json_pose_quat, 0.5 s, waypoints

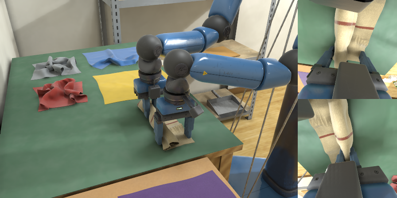R 534 -41 817, -2 0 -100, 100 -3 -2, 19. L 519 96 816, 3 0 -100, -100 3 -3, 82. Base. Camera 808 668 1312, -30 -81 -50, -93 36 -2
{"right": {"position": [0.534, -0.041, 0.817], "rotation": [0.005, -0.717, -0.697, 0.008], "gripper": 0.019}, "left": {"position": [0.519, 0.096, 0.816], "rotation": [0.010, -0.696, 0.718, -0.010], "gripper": 0.082}, "base": [0.000, 0.000, 0.000]}

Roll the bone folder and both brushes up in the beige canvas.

{"right": {"position": [0.534, -0.041, 0.816], "rotation": [0.005, -0.718, -0.696, 0.007], "gripper": 0.013}, "left": {"position": [0.525, 0.087, 0.817], "rotation": [0.003, -0.696, 0.718, -0.003], "gripper": 0.079}}
